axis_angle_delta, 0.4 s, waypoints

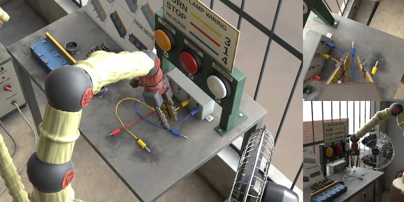R 518 185 926, 18 -20 -96, -83 -56 -4, 29. Camera -30 -650 2345, 30 52 -80, 86 -51 0

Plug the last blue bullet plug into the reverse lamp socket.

position: 0.8 -0.2 -2.0; rotation: -0.23 0.58 -0.78 4.5
